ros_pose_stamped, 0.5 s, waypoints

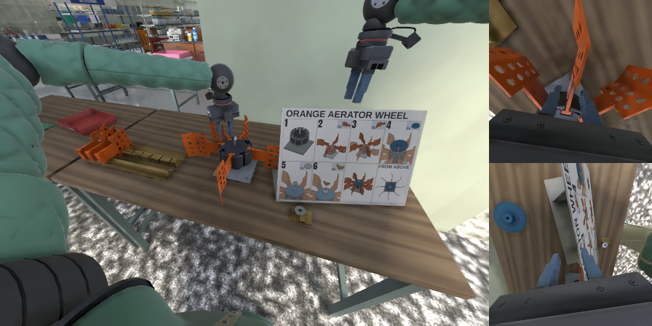R 709 -146 298, -14 -4 -99, -96 -25 15, 40. L 680 267 116, 0 1 -100, 72 -70 -1, 36. Base. Camera 143 25 475, 72 21 -67, 28 -96 0
right_pose: {position: {x: 0.7094, y: -0.1463, z: 0.2982}, orientation: {x: 0.788, y: -0.611, z: -0.045, w: 0.060}}
right_gripper: {position: 0.0398}
left_pose: {position: {x: 0.6800, y: 0.2666, z: 0.1162}, orientation: {x: -0.921, y: -0.389, z: -0.001, w: 0.004}}
left_gripper: {position: 0.0360}
base: {forward: 0.0000, left: 0.0000, turn_left: 0.000}

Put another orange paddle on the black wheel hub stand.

right_pose: {position: {x: 0.7091, y: -0.1467, z: 0.2984}, orientation: {x: 0.788, y: -0.611, z: -0.046, w: 0.059}}
left_pose: {position: {x: 0.6464, y: 0.3174, z: 0.1719}, orientation: {x: -0.945, y: -0.326, z: -0.002, w: 0.002}}
base: {forward: 0.0001, left: -0.0001, turn_left: 0.000}
